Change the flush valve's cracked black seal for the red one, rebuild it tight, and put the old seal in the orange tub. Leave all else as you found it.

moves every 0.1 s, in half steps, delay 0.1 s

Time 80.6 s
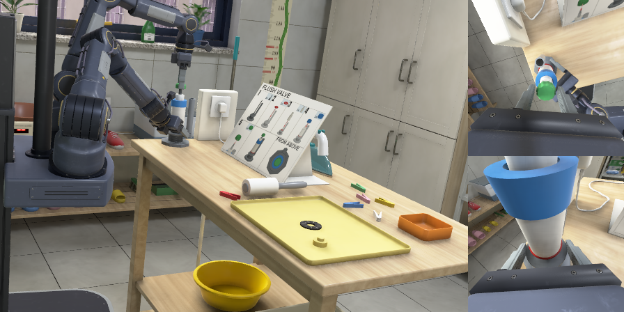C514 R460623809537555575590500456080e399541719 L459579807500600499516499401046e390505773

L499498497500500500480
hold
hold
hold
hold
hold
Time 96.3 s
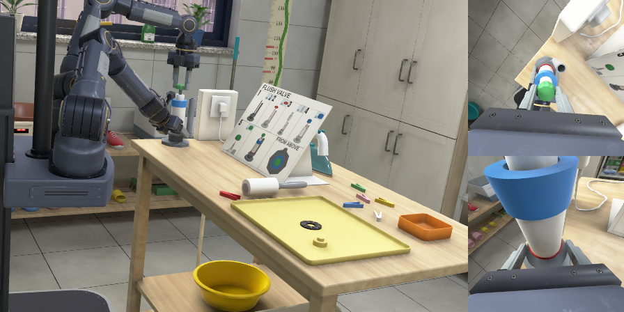C514 R460623809538555574589500454080e398541719 L459580807500600500591500458037e384511786

hold
R498500499500496500517 L497498496500502500519
hold
hold
hold
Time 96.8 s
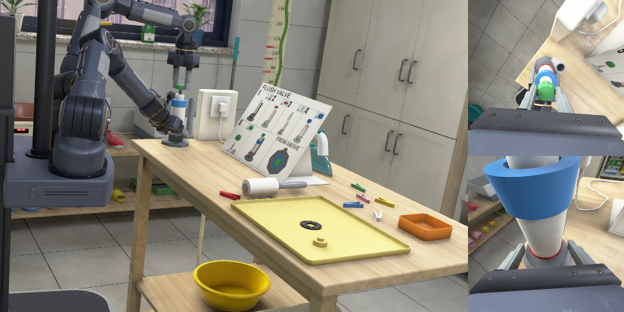C514 R460624809537555575590500455095e398541719 L459580807500600500590500456037e384511786

hold
hold
R498494495 L498494499
R489482477 L498472499
R479468458e466470478 L497446496
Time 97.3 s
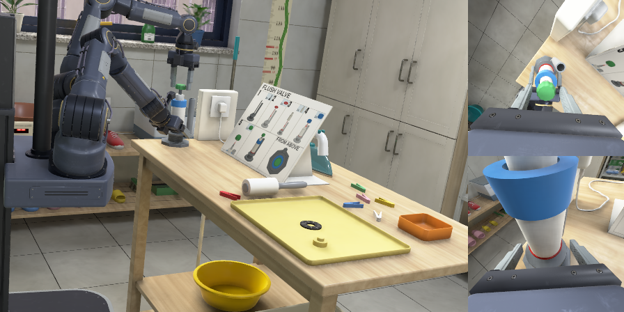C514 R459623809537555575590500456097e399541719 L458579807500600499589500455056e384511786

R471456438 L490422488
R472450423499502502480 L479412480
R483450409495506506500 L458422463
R499460403490510511500 L441444452
R520476403486514515500 L446462457
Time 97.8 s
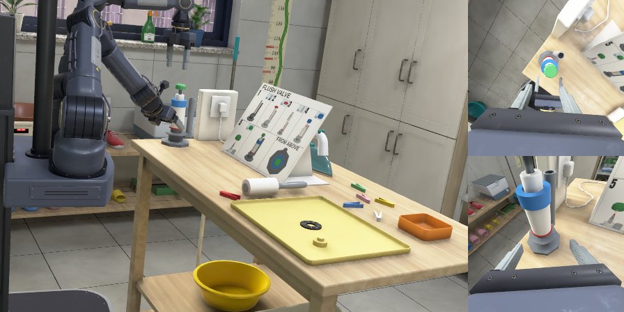C514 R454611789537558573589502454088e391526708 L452560802500600500589500455056e379507780

R537488404482518518500 L460476469
R549494406480520521500 L479488483
R551496407479520523500
R554496406479522523500
R549496406480522521500
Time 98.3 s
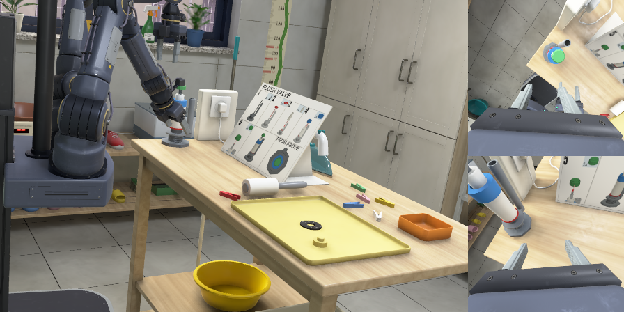C514 R465609764536575555578508438077e414508687 L445555797500600500589500455056e370503774

R549494406479520523500
R548494410479520523500
R549496408480520521500
R548496405480520521500 L499498497
R548494405479522523500
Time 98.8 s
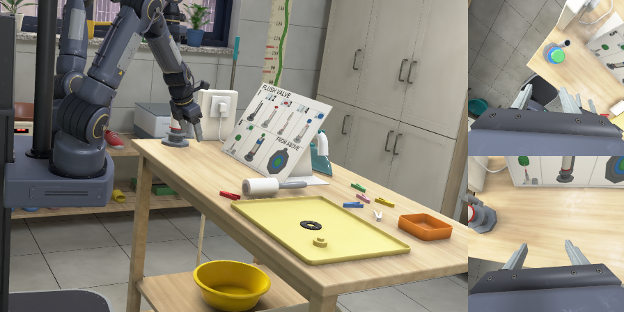C514 R478608739527590533563510423077e436504666 L445555797500600500589500455056e370503774

R547494407479522523500
R547494407479520523500
R545494411480520521500
R546494409480520521500
R542494412480520521500
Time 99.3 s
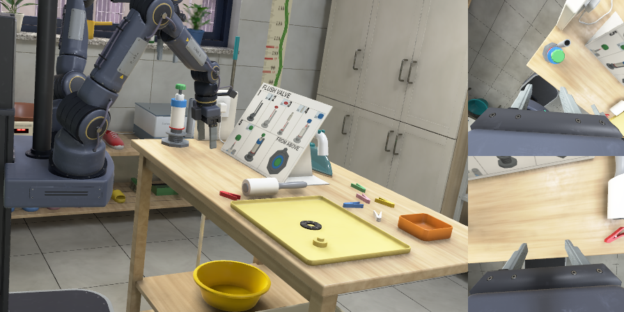C514 R491606714511599512545506411077e445505654 L445555796500600500589500455056e370503774

R534494428483516516500
R523496449487512512500
R513498473
hold
hold
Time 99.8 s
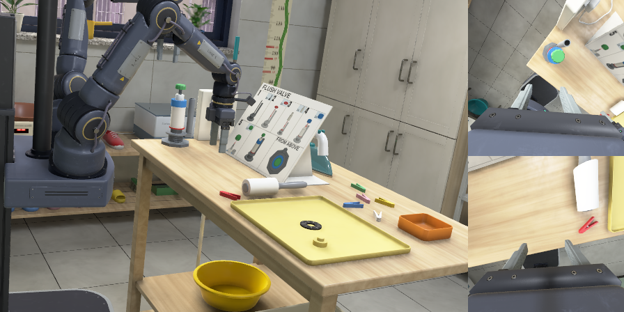C514 R498605700500600500534500406077e449508652 L445555796500600500589500455056e370503774

R498498499
hold
hold
R498500499
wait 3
R500498500 B501498501
B502492502
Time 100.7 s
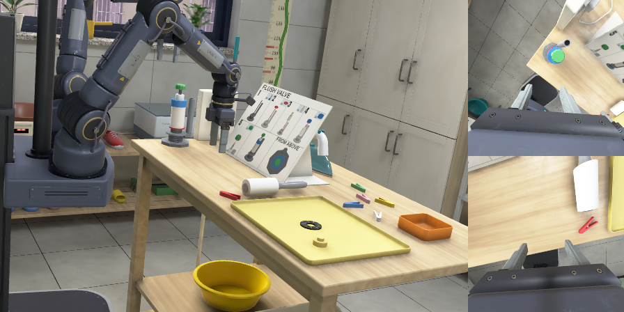C514 R498606700500600500534500406077e449508652 L445555796500600500589500455056e370503774

B504484503
B506475505
R500500496 B508466507
B509459508
B511454509
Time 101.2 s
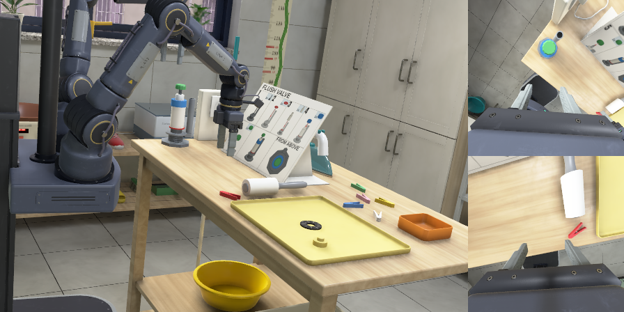C514 R505606691500600500536500407077e456508644 L450555787500600500590500457056e375503764

B513447511
B514442512
B515437513
B516435513
B516434513
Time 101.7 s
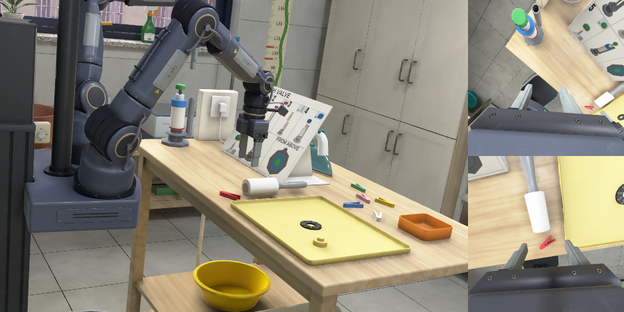C514 R523606670500600500540500408077e475508622 L464555763500600500592500461056e389503739

B516434513
B516433514
B516434514
B515438512
B515441512
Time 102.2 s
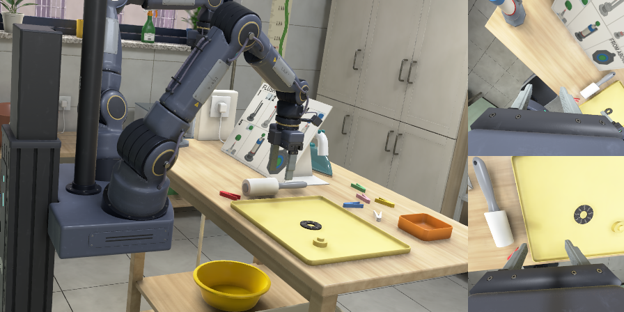C514 R545606647500600500545500411077e499508597 L481555737500600500594500466056e407503709

B513447511
B511454509
B509461508
B508468507
B506475505
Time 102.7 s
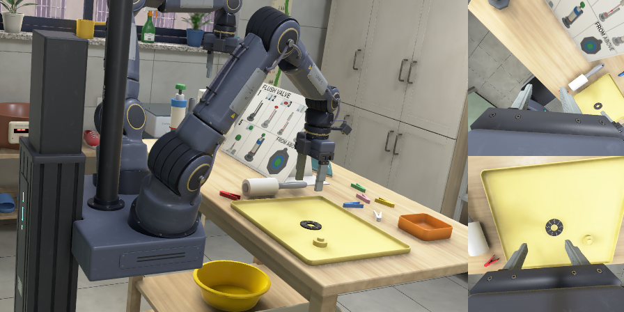C514 R561606631500600500548500412077e519508578 L494555718500600500595500469056e422503686

B504484503
B502493501
hold
hold
hold
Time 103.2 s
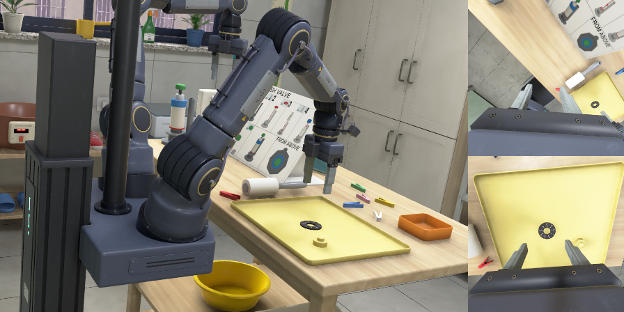C514 R565605628500600500549500413077e524508573 L497555715500600500595500470056e427503680

hold
R499526497
R498556495
R499576493
R501584494
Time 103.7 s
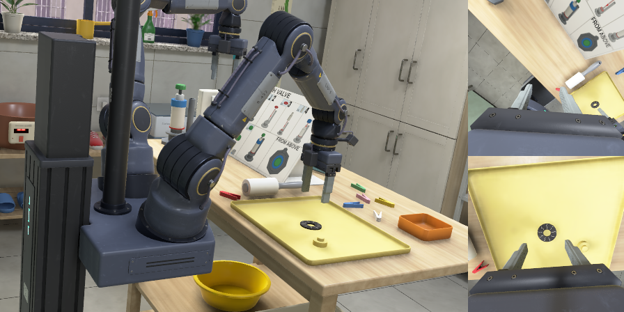C514 R565614628500600500549500413077e526509575 L497555715500600500595500470056e427503680

R500576496
R499560497
R498540499
R498526499
hold
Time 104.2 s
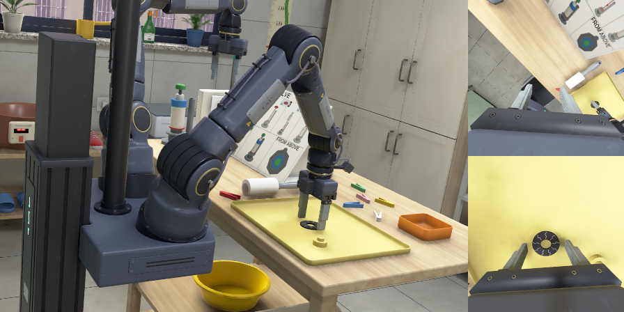C514 R565631627500600500549500413077e532516582 L497555715500600500595500470056e427503680

hold
hold
R498500499500500500470
hold
hold
